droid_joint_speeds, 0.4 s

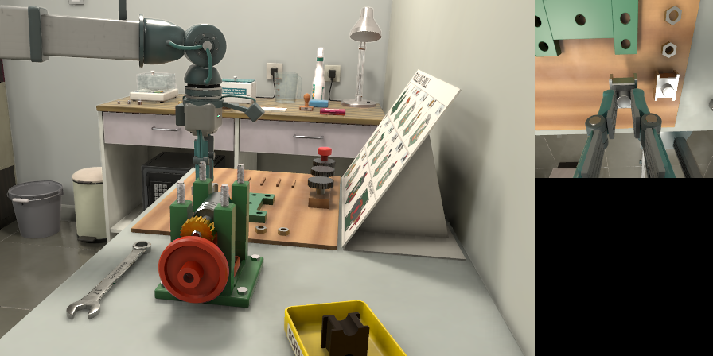R joints -23 88 126 126 0 -87 23, 705 278 84, 0 0 -100, 0 -100 0, 15. Torso joints 653. Base. Camera 931 -569 336, -13 95 -28, 99 14 3

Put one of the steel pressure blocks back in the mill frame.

[0.23, 0.22, -0.005, -0.005, 0.00, -0.22, -0.23, 1.00, 0.000, 0.000, 0.000, 0.000]
